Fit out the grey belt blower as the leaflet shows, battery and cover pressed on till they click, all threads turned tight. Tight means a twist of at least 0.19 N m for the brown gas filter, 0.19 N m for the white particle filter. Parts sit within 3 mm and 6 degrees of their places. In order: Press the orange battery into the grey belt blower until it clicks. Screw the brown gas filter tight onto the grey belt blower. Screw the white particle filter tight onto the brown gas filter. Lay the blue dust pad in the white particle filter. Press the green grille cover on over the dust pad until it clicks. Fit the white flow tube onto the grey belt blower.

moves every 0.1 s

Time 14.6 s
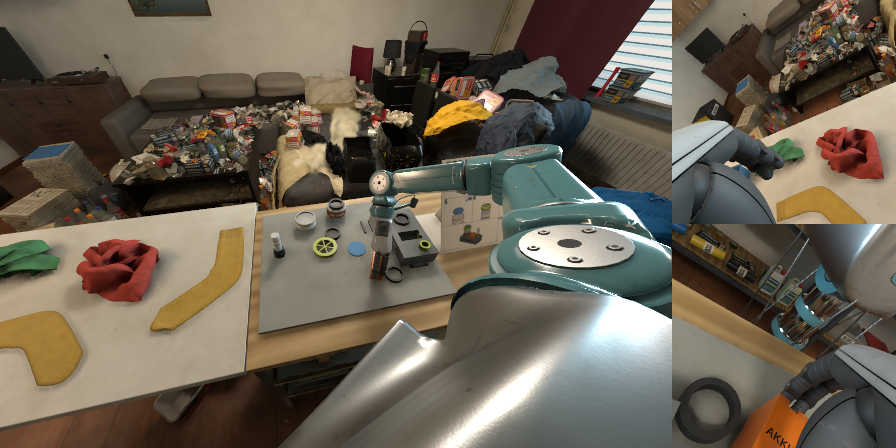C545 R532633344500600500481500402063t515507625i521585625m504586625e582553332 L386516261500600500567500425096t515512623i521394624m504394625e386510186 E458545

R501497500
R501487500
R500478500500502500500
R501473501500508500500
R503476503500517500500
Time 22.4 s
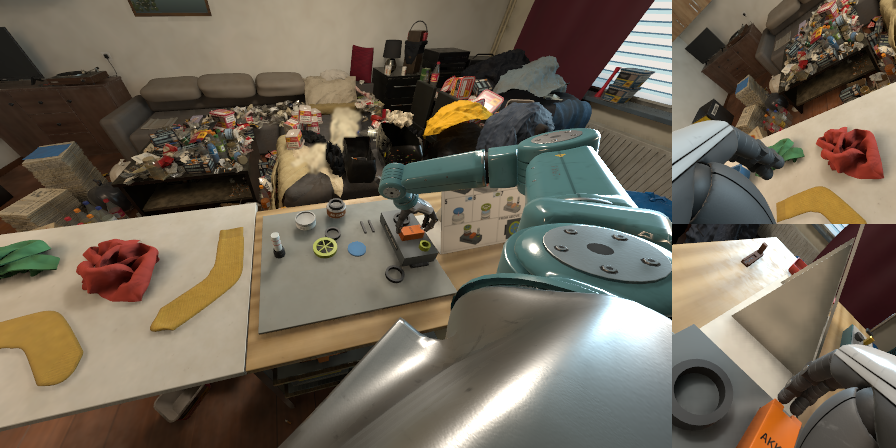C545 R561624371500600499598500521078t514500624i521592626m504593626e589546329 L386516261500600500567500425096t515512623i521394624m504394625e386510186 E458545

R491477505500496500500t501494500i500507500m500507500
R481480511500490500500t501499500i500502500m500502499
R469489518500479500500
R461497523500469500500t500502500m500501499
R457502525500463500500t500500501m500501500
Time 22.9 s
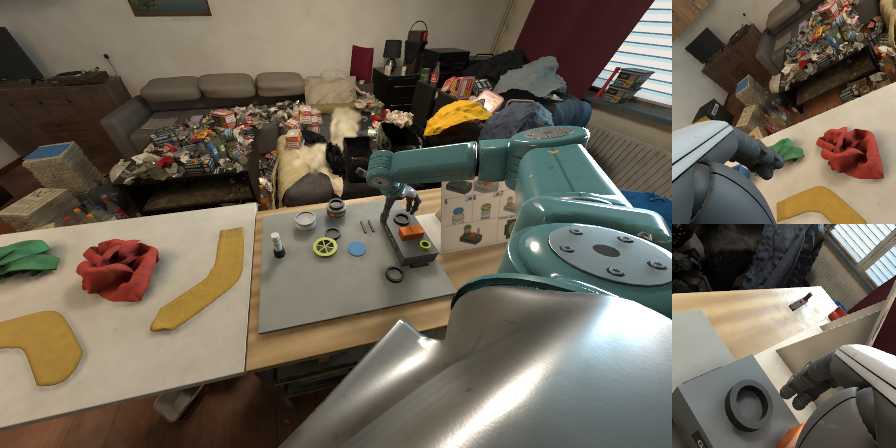C545 R547618380501600499585500553085t515497624i521597626m504597625e585545331 L386516261500600500567500425096t515512623i521394624m504394625e386510186 E458545

R457503525500461500500t500499500m500500501
R457503526501460500500m500499500
R457502526501460501500e489499506
R457502526500460501500e488499506
R457503526500460501500e487500506
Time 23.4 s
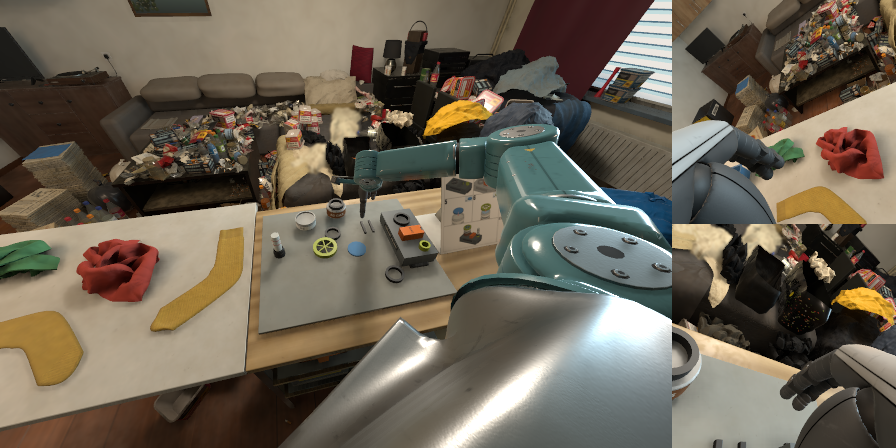C545 R524619393501600499528500596086t515496624i521597626m504597625e578546335 L386516261500600500567500425096t515512623i521394624m504394625e386510186 E458545

R458504525500460501500e485500507
R458503525500460501500m500501500e481502508
R459502525500465501500e477504508
R463503522500472501500e472504509
R472502517501482501500
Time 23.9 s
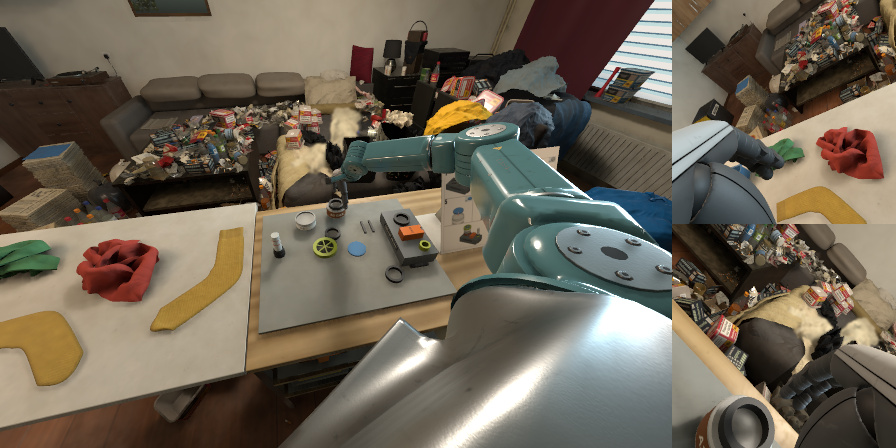C545 R503620405501600499467501594086t515496624i521597626m504597625e566547340 L386516261500600500567500425096t515512623i521394624m504394625e386510186 E458545

R481501512501491501500
R491501506
hold
hold
hold
R500508500
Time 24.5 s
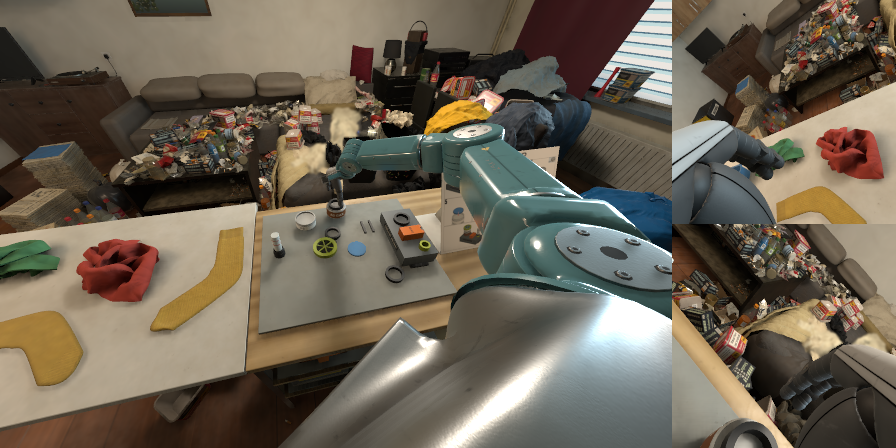C545 R500621408500600500463500593086t515496624i521597626m504597625e561548341 L386516261500600500567500425096t515512623i521394624m504394625e386510186 E458545

R501517500
R501524500
R501526500t500503500i500498500m500497500
R500523500t500509500i500492500m500491500
R500517500t500513500i500489500m500488500
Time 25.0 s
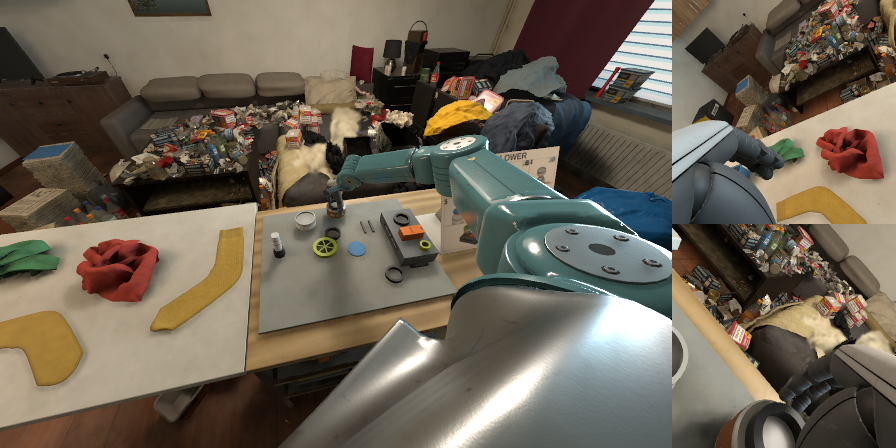C545 R500633408500600500463500593075t515502624i521592626m504592625e558554341 L386516261500600500567500425096t515512623i521394624m504394625e386510186 E458545

R500509500t500512500i500489500m500488500
Rt500503500i500499500m500499500
R500501500t500512500i500494500m500497500
Rt501525497i499486499m500493499
Rt502533495i499480498m500489498
Rt502531495m500488498
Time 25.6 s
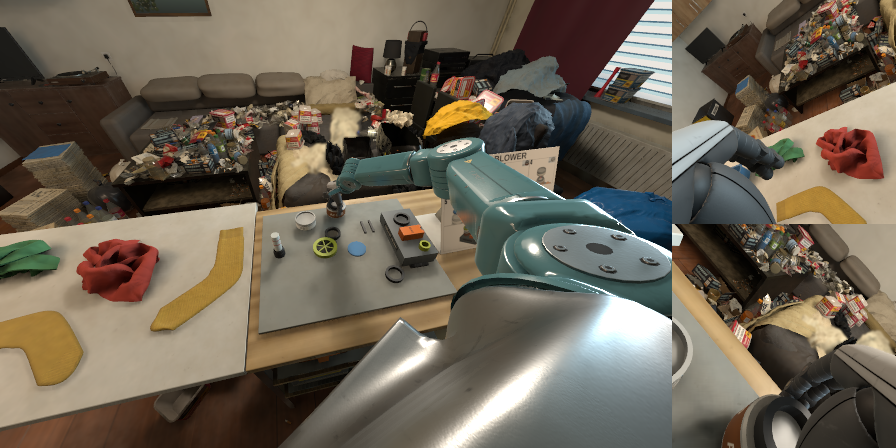C545 R500634408500600500463500593061t515510624i521586625m504587625e557555341 L386516261500600500567500425096t515512623i521394624m504394625e386510186 E458545

R501499500500499501500t502533494i499477497m500485498
R505489498
R512479495500497500500
R527474491500491500500
R541476486500486500500t502533494i500479498m501487498
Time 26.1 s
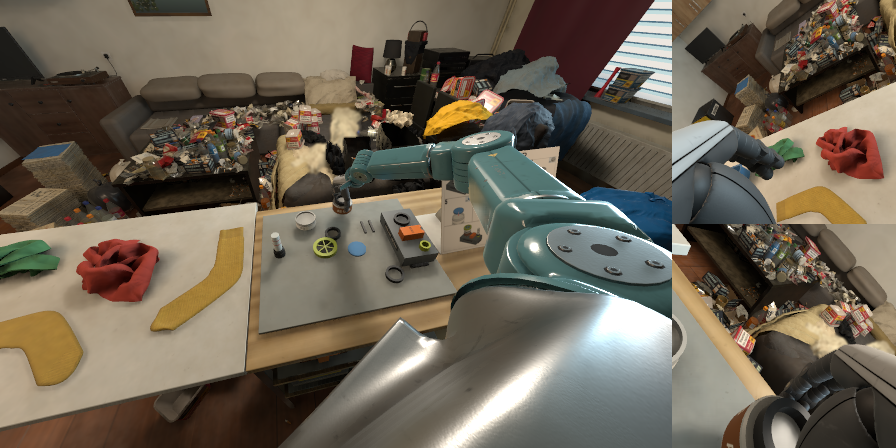C545 R508626405500600500455500589061t515509625i521585625m503586625e567551339 L386516261500600500567500425096t515512623i521394624m504394625e386510186 E458545

R549479483500482500500t502532494i500480498
R551481482500481500500t501531494i500481498m501488498
R551482482500480500500t501530495
R551482482499480500500t501529495i499482498
R552482482499480500500t501528495i499483498m500489498
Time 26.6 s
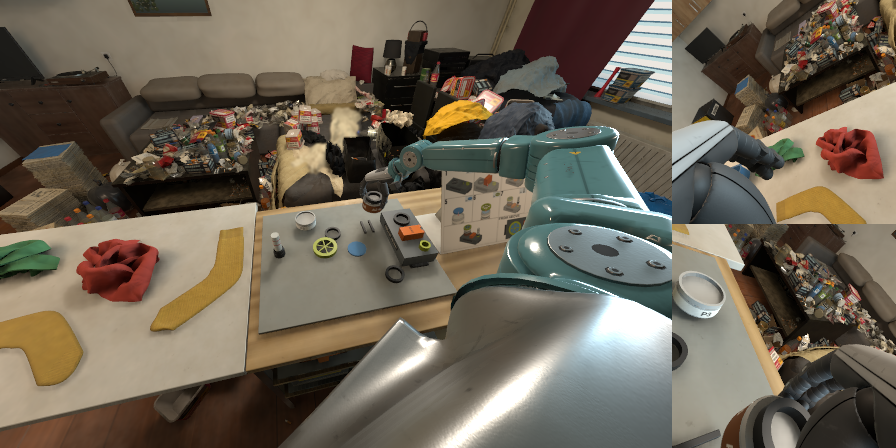C545 R535617395500600500427500569061t515509625i521585625m504586625e591544327 L386516261500600500567500425096t515512623i521394624m504394625e386510186 E458545

R551483482500480500500t501527496
R549486483500482501500t501526496i499484499
R544491484499485501500m501490499
R531499489499490500500t501525497i500485499
R517507495500495500500
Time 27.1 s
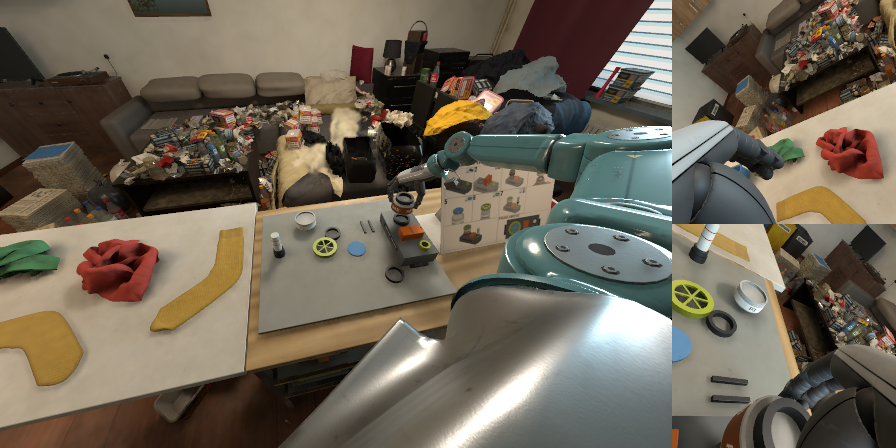C545 R555613388500600500412500547062t515509625i521585626m504586625e602540317 L386516261500600500567500425096t515512623i521394624m504394625e385510186 E458545

R507507499t501526496i499484498
hold
Rt502529495i499482498m500488498
hold
R500501499500500499500
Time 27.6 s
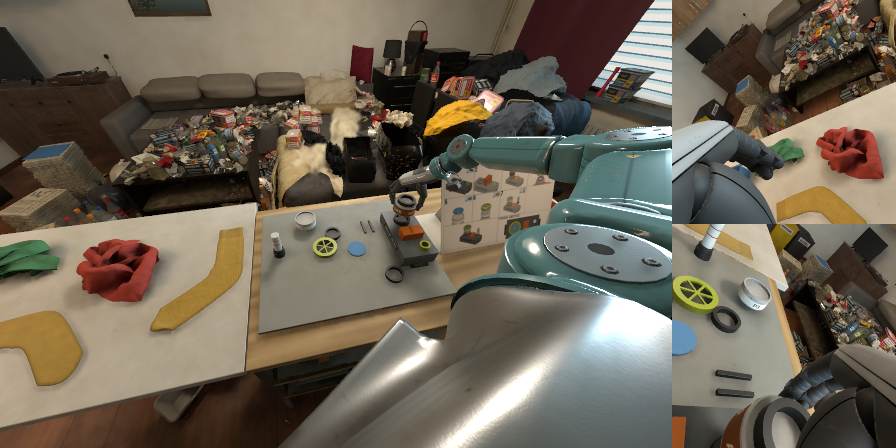C545 R557614388500600500412499547061t515509624i521585625m504586625e602540317 L386516261500600500567500425096t515512623i521394624m504394625e386510186 E458545

R500506499501500498500
R500510499501500498500
R500512499501500499500t501527496i499483498
R500511499
R500510500
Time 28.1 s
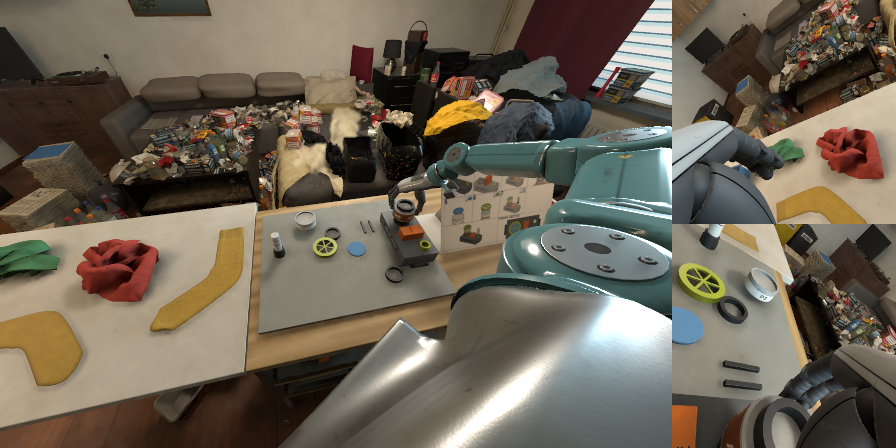C545 R557619387502600502412501547061t515509624i521585625m504586625e602541318 L386516261500600500567500425096t515512623i521394624m504394625e386510186 E458545

R500508500t501526497i499484499m500490499
R500505500
Rt501525497i499485499
R500502500500500499500t502529495i500483498m501489498
Rt502532495i500482498m501488498
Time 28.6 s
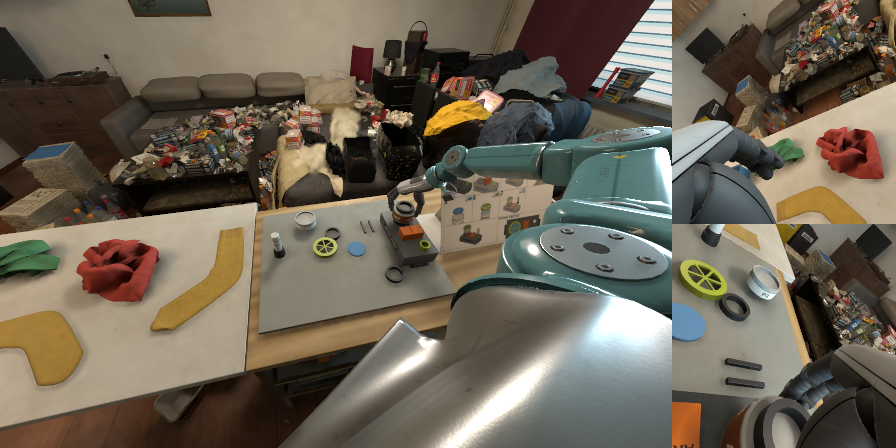C545 R557621387502600502412501547061t515508624i521584625m504585625e601541318 L386516261500600500567500425096t515512623i521394624m504394625e386510186 E458545

Rt502533494i499481498
R500502500500502500500i499481498
R500502500499511500500t502532494
R500502500499521499500
R500502500500526499500t502531495i499482498m500489498e507498491 Le500500499
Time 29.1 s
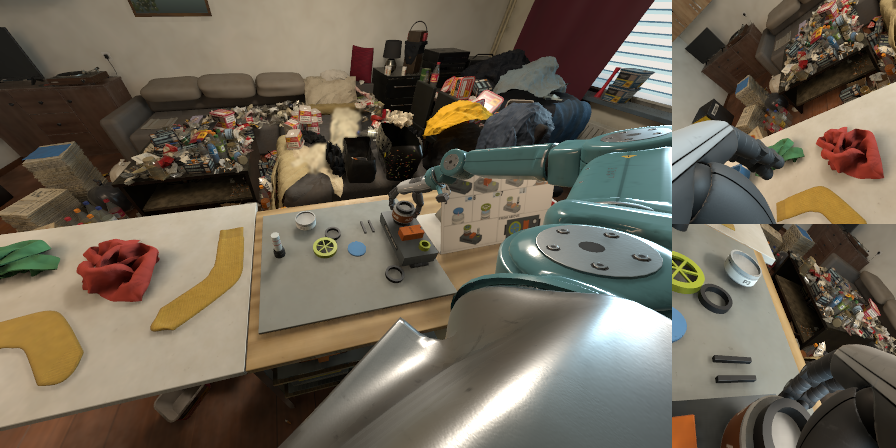C545 R557621388503600501423502564061t515509624i521584625m504585625e602540317 L386516261500600500567500425096t515512623i521394624m504394625e386510186 E458545

R500502500500527500500t502528496i499484499
R500502500500527500500t502527496m500490498
R500502500500526500500t501525497i499486499m501491499
R500502500500526500500
R500502501500527500500
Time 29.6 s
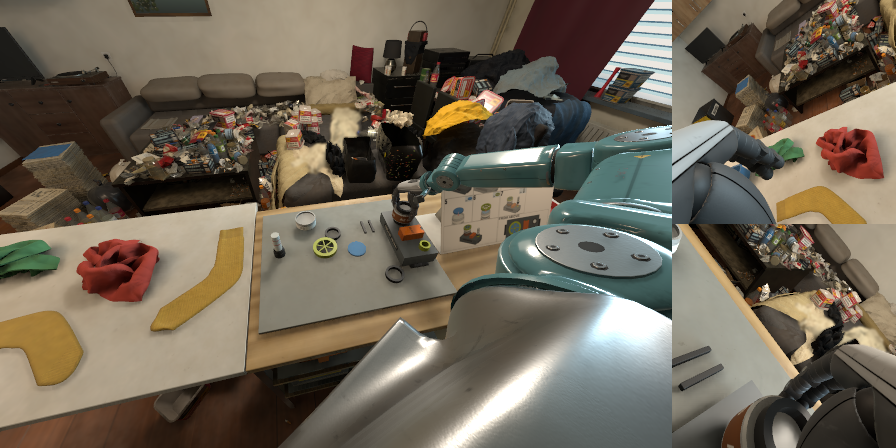C545 R556621388503600500460501592062t514509624i521585626m504586625e604539315 L386516261500600500567500425096t515512623i521394624m504394625e386510186 E458545

R501502501499533499500t502525497i499485499m500490499
R501502501500541499500t503527496i499484498m500489498
R501502502500547499500t503530495i499481498m500488498
R502502502501551500500t503531495
R502502502501554500500
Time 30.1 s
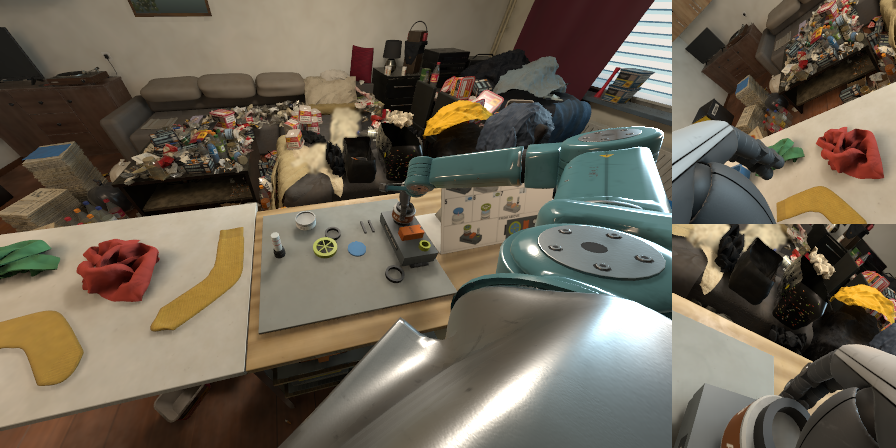C545 R556621389502600499538501593061t516509624i521585625m504586625e599542321 L386516261500600500567500425096t515512623i521394624m504394625e386510186 E458545

R502502501500556499500t502530495
R503502501500557499500i499482498e461510529
R503502500500556499500
R503502500500556499500
R503502499500556499500t501529495i500483498
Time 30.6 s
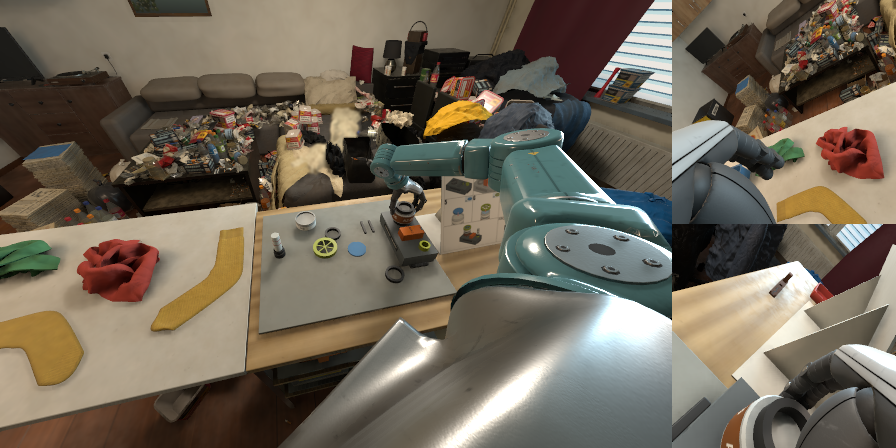C545 R557622389500600498599501517061t516509624i521585625m504585625e580548334 L386517261500600500567500425096t515512623i521394624m504394625e386510186 E458545

R503502499500556499500
R503502498500556499500
R502501498500547499500t501528496i499484499m501490499
R501501498499526499500t501527497i499485499
R500501498500509500500t501526497i499486499m500491499
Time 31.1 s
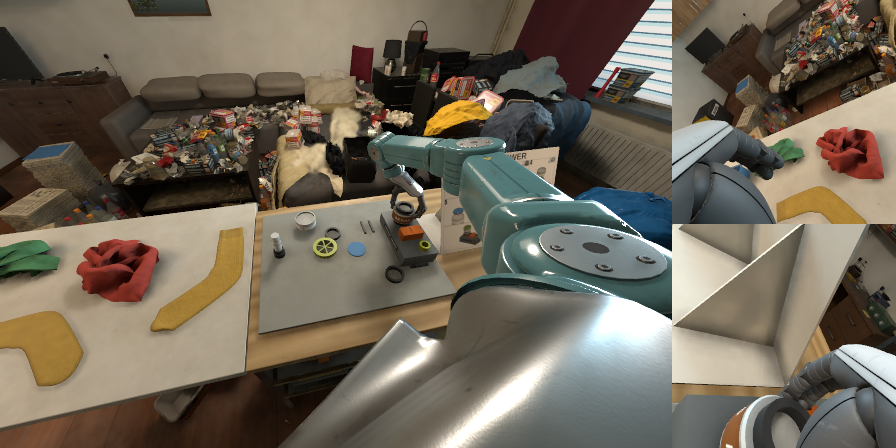C545 R558622389498600498585500447062t515508624i522584625m505585625e563553340 L386517261500600500567500425096t515512623i521394624m504394625e386510185 E458545

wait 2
Rt501528496i499484499m500490499
R500502499t500517499i499491500m500494500
R501501499t500503500i500498500m500499500
R501501499499501500500t500499500i500501500m500501500
R500500500t500499500i500502500m500502500
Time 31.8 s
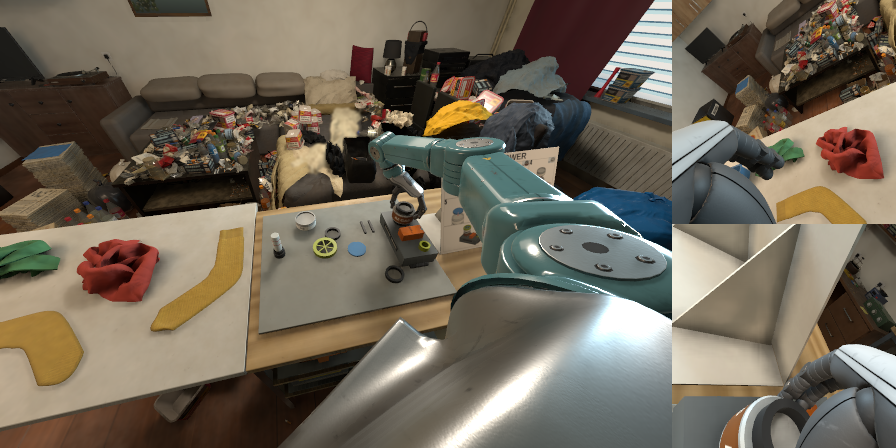C545 R558622389498600498584500445065t515506624i522585626m504586625e563553340 L386517261500600500567500425096t515512623i521394624m504394625e386510185 E458545

R500500500500493499500t500499500i500502500m500502500
R500500501502472499500t500498500i500503500m500503500e523490495
R500501501502453499500t500493500i500507500m500507500
R499501500501445499500m500506500
R498500500500445500500t500496500
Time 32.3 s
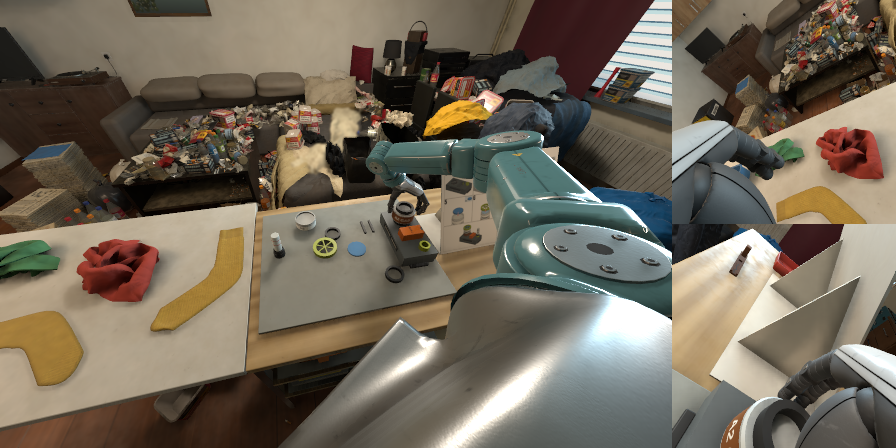C545 R558622389501600500599499510079t515499624i522593626m504593625e575549336 L386516261500600500567500425096t515512623i521394624m504394625e386510186 E458545

R498500499500445501500i499502500
R498500499500445501500
R498500499500445501500t500501500
R498500499499445500500
R499500498499444500500
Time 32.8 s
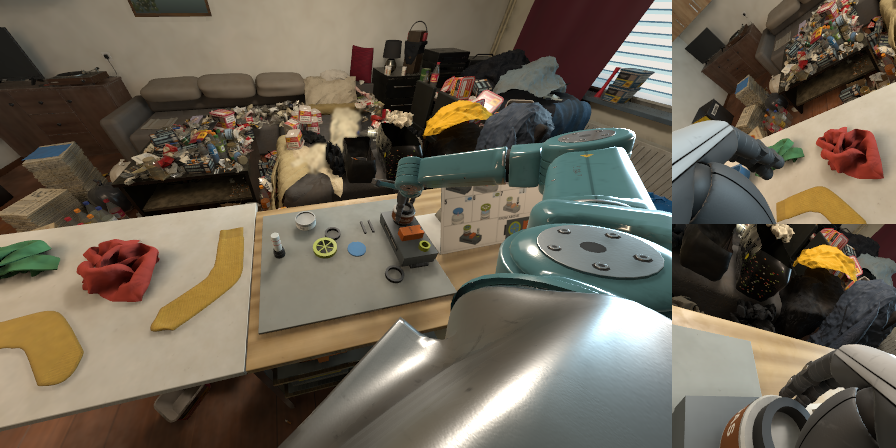C545 R557622389501600499544500590079t515500624i521594626m504594625e595544325 L386516261500600500567500425096t515512623i521394624m504394625e386510186 E458545

R499500499500446501500
R500500499500451501500
R500501499499455501500
R500500500499462501500
R500499501500471501500
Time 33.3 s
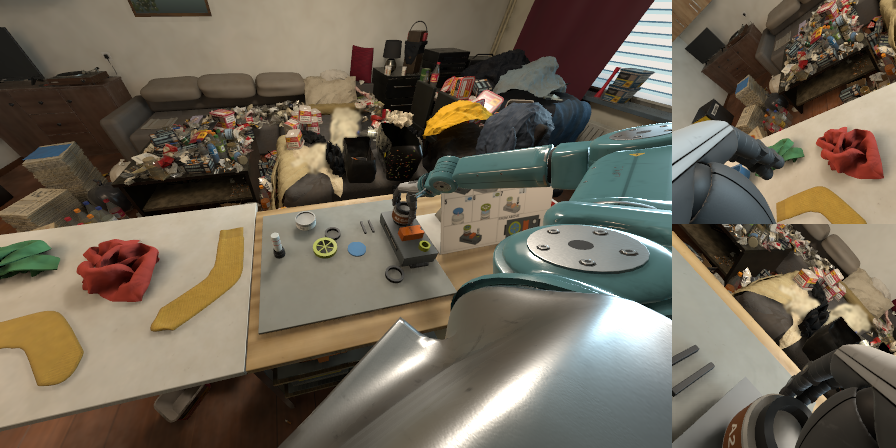C545 R556622388501600499465501594079t515500624i521594626m504594625e603539316 L386516261500600500567500425096t515512623i521394624m504394625e386510185 E458545

R500499500500476501500
R501500500500476500500
R501500500500476500500
R500500499500475500500
R500500499500474500500
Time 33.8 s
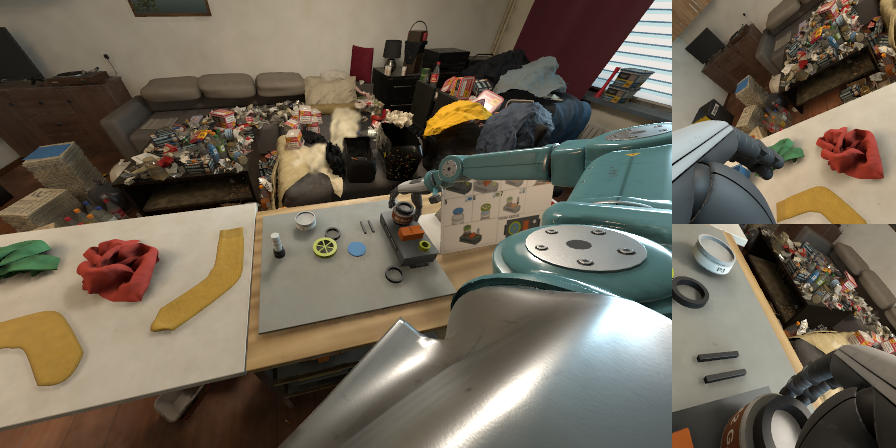C545 R557622387501600499428501570079t515500624i521594626m504594625e603539316 L386516261500600500567500425096t515512623i521394624m504394625e386510185 E458545

R500500499500474500500
R499500499500475501500t500502500m500498500
R499500500500482501500t500508500i500494500m500493500
Rt500511500i500489500m500489500
R500500500500499500500t500505500m500495500
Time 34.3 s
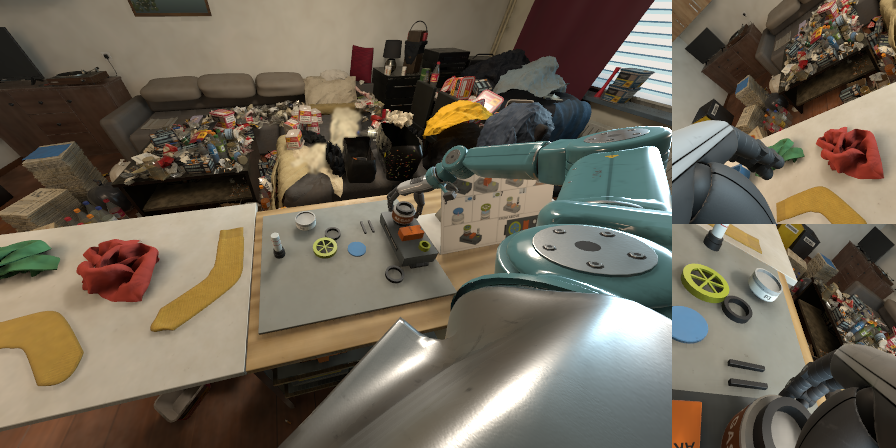C545 R557622387500600499411500546067t516506624i521589626m504587625e600541319 L386516261500600500567500425096t515512623i521394624m504394625e386510185 E458545

R500500500500502500500t500499500i500497500m500496500
R500500500500510499500t500504500m500498500
R500500500500519499500t501518499i500492500m500494499
R500500500500524500500t502531496i499483498m500490498
R500500500501526500500t502535495i499480498m500488498
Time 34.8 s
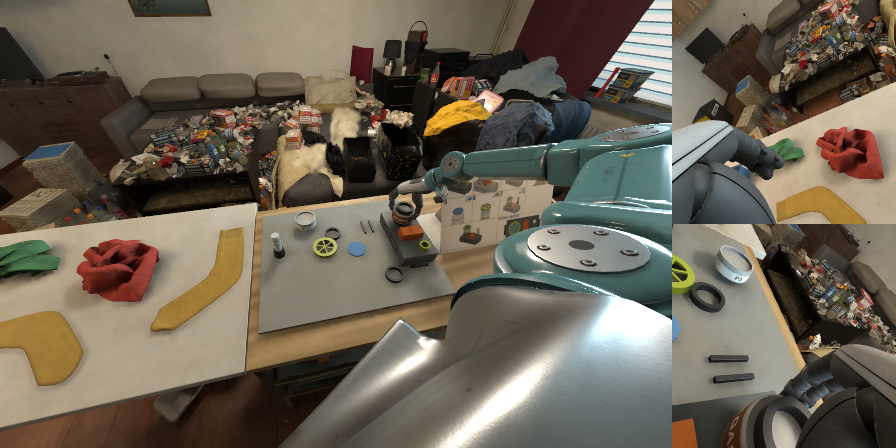C545 R557622387501600499427501568062t515508624i521585626m504586625e602540317 L386516261500600500567500425096t515512623i521394624m504394625e386510186 E458545

R500500501501526500500t502534494i499478497m500486498
R500500501500524500500t502532495i499480498
R500500501500524501500t502529495i500482498m500487498
R500500501500524501500t502527496i500483498m500488498
R500500501500524500500t502523497i500486499m500490499
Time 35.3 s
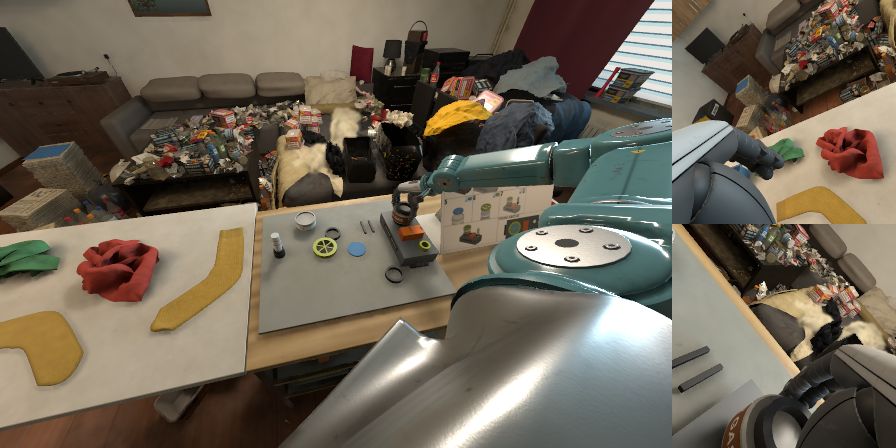C545 R556622388500600499463501593062t515509624i522585626m504586625e603537316 L386516261500600500567500425096t515512623i521394624m504394625e386510185 E458545

R500501501500531500500t501521498i499487499
R500500502501539500500t501519498i499488499m500491499
R501500502501545500500t501518498i499489499
R501500502501550500500
R501500502501554500500m500492499
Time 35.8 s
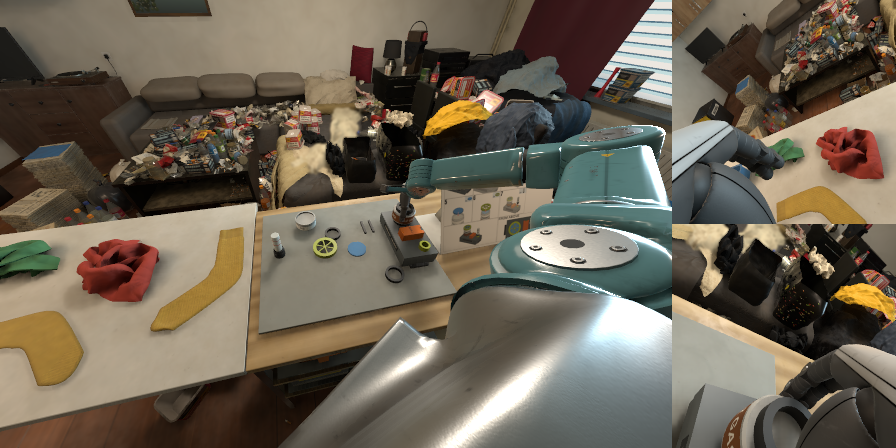C545 R556622388500600499538501592062t515508624i521585625m504585626e599541321 L386516261500600500567500425096t515512623i521394624m504394625e386510185 E458545

R502500502501555499500
R502500501500556499500
R502500501500556500500
R502500500500555500500
R502500500500555499500
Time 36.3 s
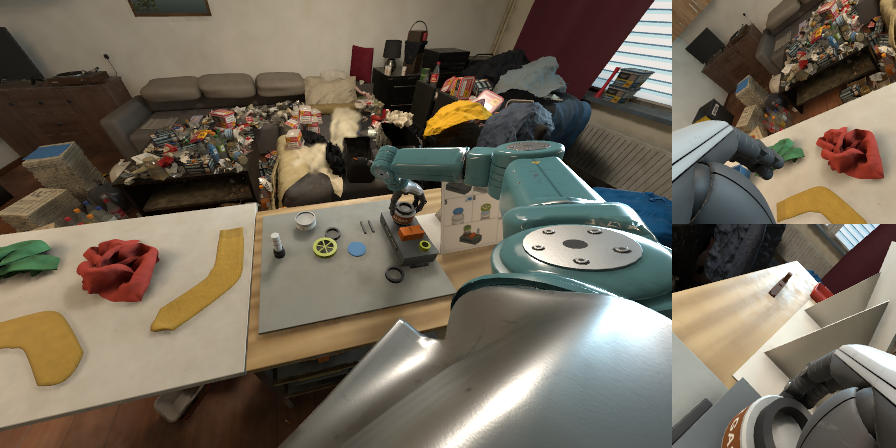C545 R557623389499600500599501517062t515508624i521585625m504585626e581552333 L386516261500600500567500425096t515512623i521394624m504394625e386510185 E458545

R502500499500555499500e460512517
R502500499500555499500
R501500498500546499500
R501500498500526499500
hold
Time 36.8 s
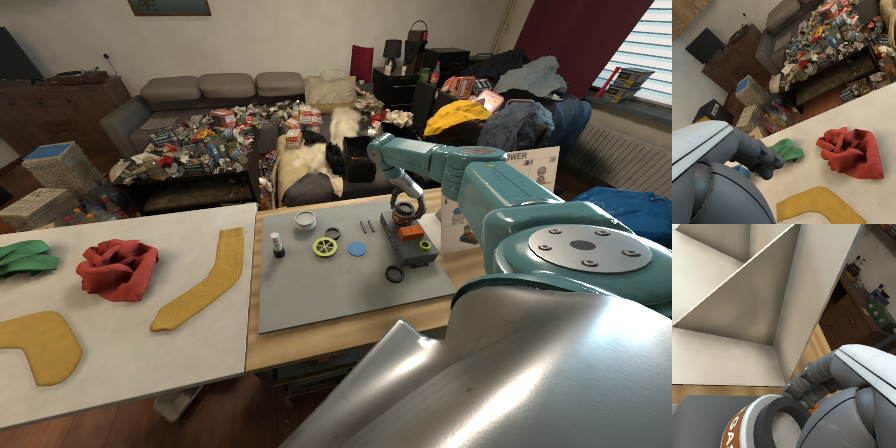C545 R558622388500600499584500446062t516508624i521585625m504585626e564556338 L386516261500600500567500425096t515512623i521394624m504394625e386510185 E458545

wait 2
Rt500512500i500494500m500495499
R501499500500500499500t500502500i500499500m500499500
R500499500500501499500t500499500i500501500m500501500
R500499500500497500500t500499500i500502500m500502500
R500499501500478500500t500499500i500502500m500502500
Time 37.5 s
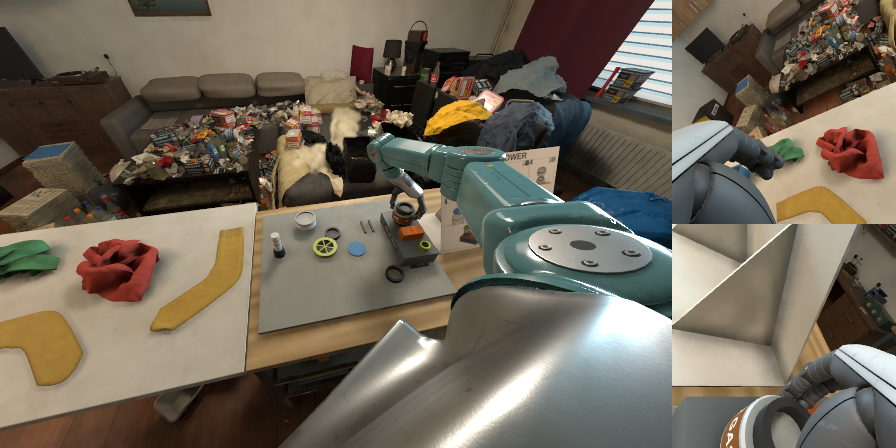C545 R558622388500600500585500447066t516505624i521586625m504587626e564556339 L386516261500600500567500425096t515512623i521394624m504394625e386510185 E458545

R500500501500457500500t500498500i500502500m500503500
R499501500500447500500t500493500i500507500m500507500
R498501500500445500500t499494500
R498500500499445500500t499496500
R498500500499445501500
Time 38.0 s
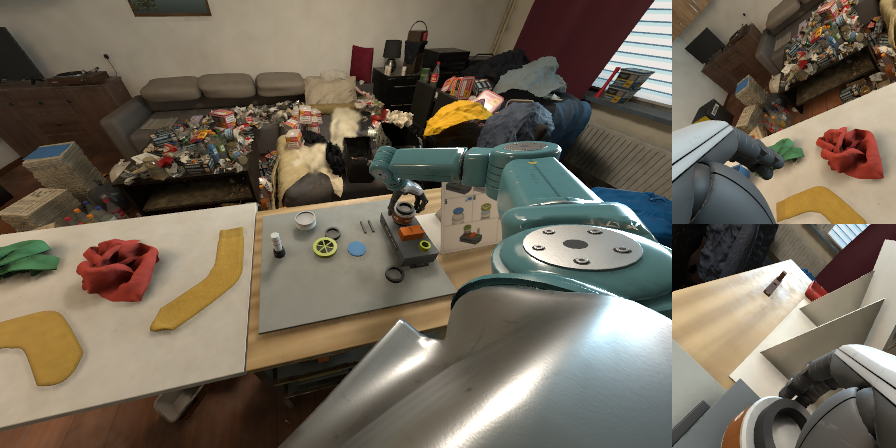C545 R557622389501600500594499534080t515499624i521594625m504594626e583551332 L386516261500600500567500425096t515512623i521394624m504394625e386510185 E458545

R498500499499445501500
R498500499500444501500t500501500
R499500499500444501500
R499500498500446501500
R499500498500449501500
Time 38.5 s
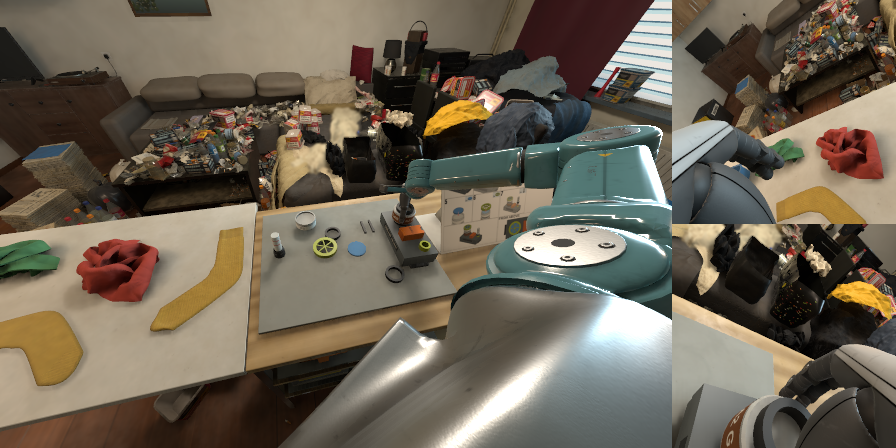C545 R556622388501600500521500598079t515500624i521594625m504594626e599541320 L386516261500600500567500425096t515512623i521394624m504394625e386510186 E458545

R500500498499452501500
R501499500499460501500
R501499502500470501500
R500500501501476500500
R501500500500478500500
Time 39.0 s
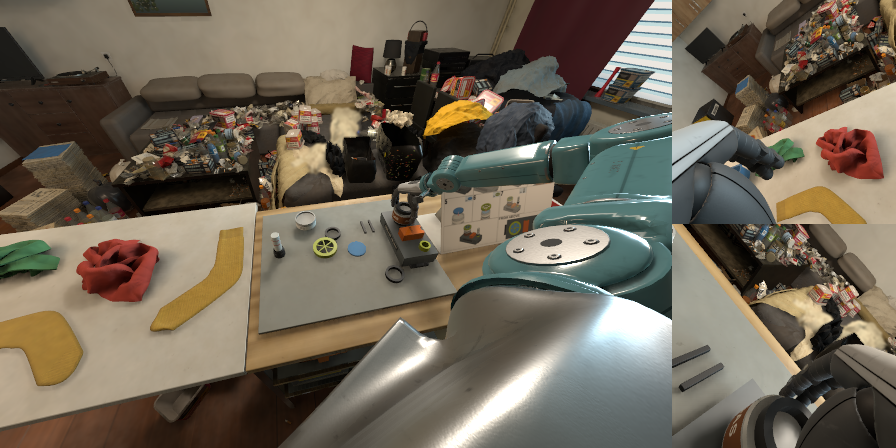C545 R556622387501600499455501590079t515500624i521594625m504594626e603536316 L386516261500600500567500425096t515512623i521394624m504394625e386510185 E458545

R501500500500479500500
R501500500500478500500
R500500500500476500500
R500500499500475500500
R499500499500474501500
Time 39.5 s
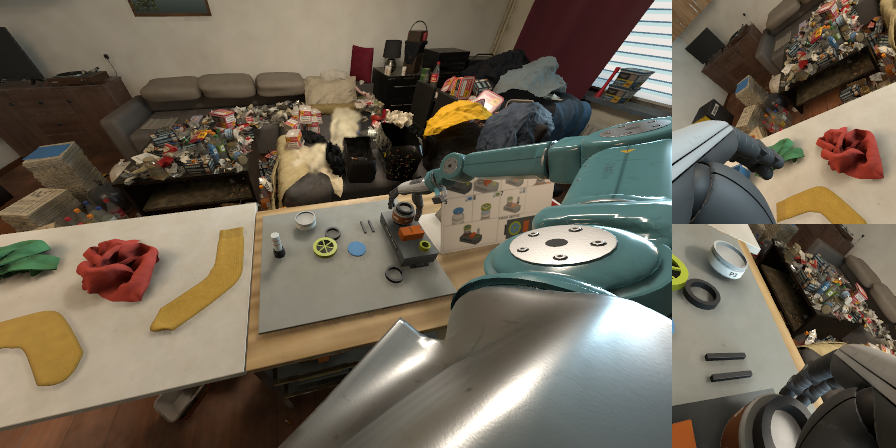C545 R557622387501600500423501564079t515500624i521594625m504594626e602538318 L386516261500600500567500425096t515512623i521394624m504394625e386510185 E458545

R499500499500476501500t500504500i500497500m500497500
R499499500500486500500t500506500i500491500m500492500
R500500500t500506500i500490500m500489500
R500500500500500500500t500506500i500495500m500495500
R500500500500503500500t500506500i500500499m500496500
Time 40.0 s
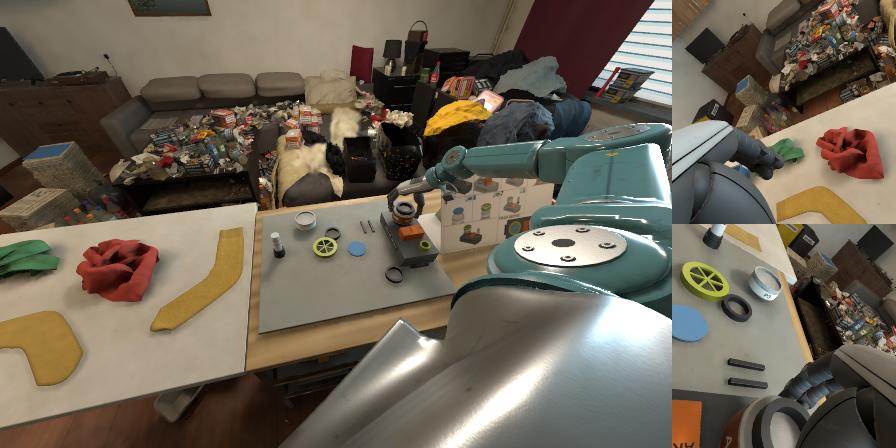C545 R557622387500600500411500546066t515505624i521586625m504586626e600541320 L386516261500600500567500425096t515512623i521394624m504394625e386510186 E458545

R500501500500512500500t500509500i500495500m500498499
R500501500500520500500t501521499i500486500m500493499
R500501500500524500500t502533496i499478498m500489498
R500501501500525500500t503533495
R500501501500524500500i499478497m501488498
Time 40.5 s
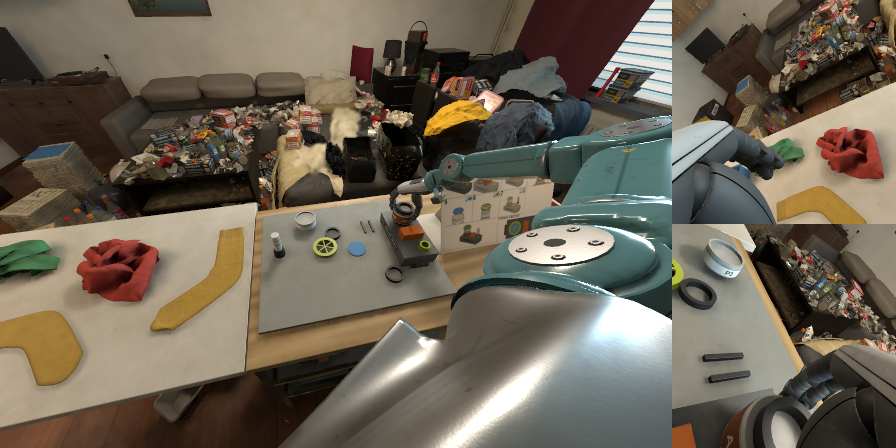C545 R557622388501600499432501573062t515508624i521584626m503585625e602537317 L386516261500600500567500425096t515512623i521394624m504394625e386510186 E458545

R499501501500522500500t503531495i499479497
R499501501500521500500t502529496i499480497m501489498
R499501500500521500500t502527497i499482498m500490499
R500501500500522500500t503524497i499485498m500491498
R500502501500526500500t503521498i499486499m500492499
